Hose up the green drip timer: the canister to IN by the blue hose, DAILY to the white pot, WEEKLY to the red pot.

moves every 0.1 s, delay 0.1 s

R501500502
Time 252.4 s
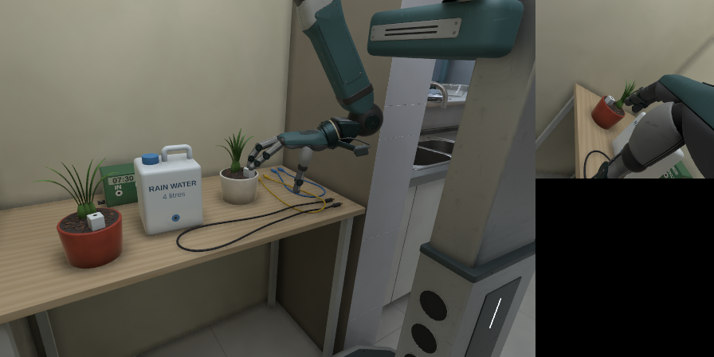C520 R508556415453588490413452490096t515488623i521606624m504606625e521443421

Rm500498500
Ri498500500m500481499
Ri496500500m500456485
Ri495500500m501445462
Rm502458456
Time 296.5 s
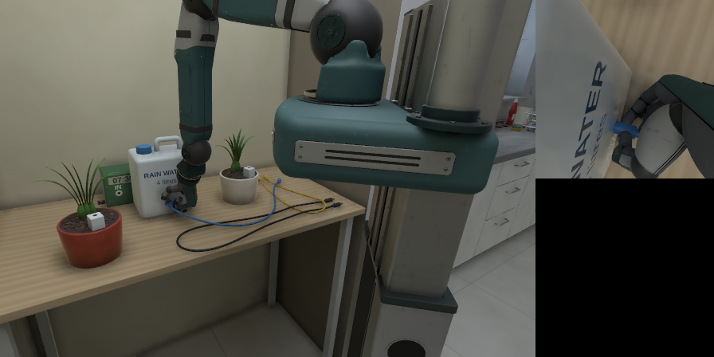C520 R429601467416552513553580527001t514536605i518559610m506546563e467465442

R492496509
R491496509
hold
R490495508
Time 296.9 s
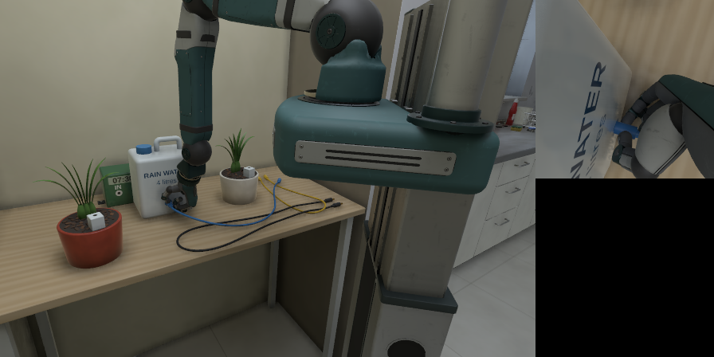C520 R429601467415552513553580527001t514536605i518559610m506546563e467465442

hold
hold
R496497503501500501500t503510495i503484491
R501500498500499500500t501500500i500499500
R503501495501498500500t500498500i500502500
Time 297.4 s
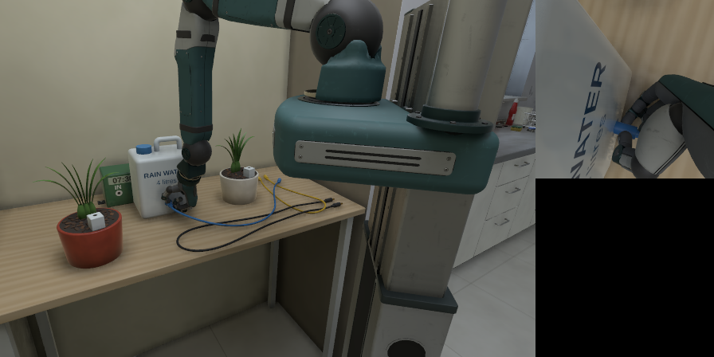C520 R429601467415551513553580527001t514536605i518559610m506546563e467465442

R504501492502498501500t499496501i499505500
R506503489503498502500t499496499i499504499
R507503489503497502500
R504502492
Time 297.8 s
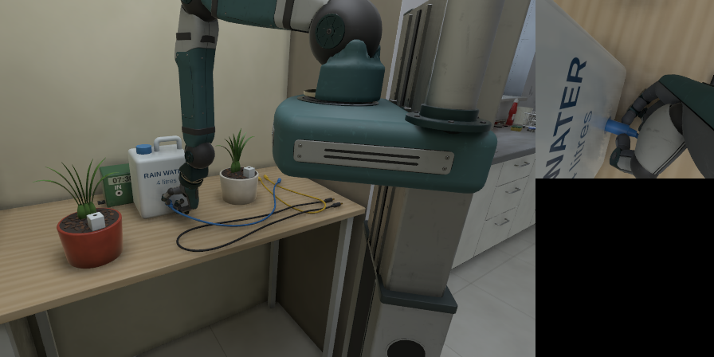C520 R431602464414550513551581530007t514532606i518563610m506546563e466466442

R501501497501499501500t501501500m500499505
Rt502501501i500500499m500498507
Rt503501501i500499499m500498507
R500499500m500500506
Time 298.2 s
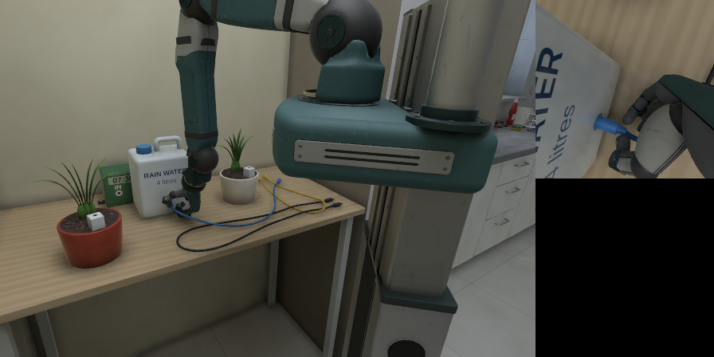C520 R432603462413548512549581533008t515531606i517564609m506544567e466467442

Ri500499499m500500505
Rm500500502
R500499500t501500500m500500502
hold
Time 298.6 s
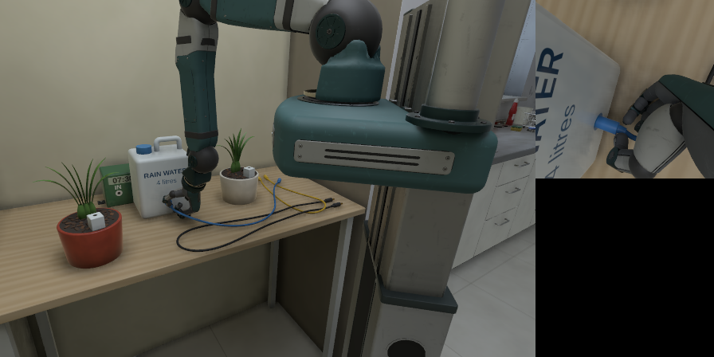C520 R432602462413548512549581533006t517532606i518563608m506543573e466467441

hold
hold
Rt500504500i501495500
hold
Rt500504500i501495500
